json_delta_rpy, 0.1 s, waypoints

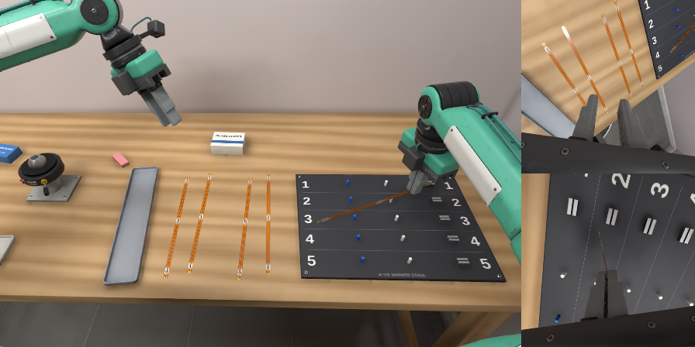R 636 -529 63, 3 -2 -100, -87 -50 -2, 1. L 605 -33 220, -14 -44 -89, -44 -78 45, 24. Camera 86 -294 610, 70 12 -70, 15 -99 -2

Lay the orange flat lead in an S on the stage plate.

{"right": {"position": {"x": 0.1, "y": -19.0, "z": -14.2}, "rotation": {"roll": -1.3, "pitch": 0.1, "yaw": -2.2}, "grip": 0.00}, "left": {"position": {"x": -0.3, "y": -0.2, "z": -0.6}}}
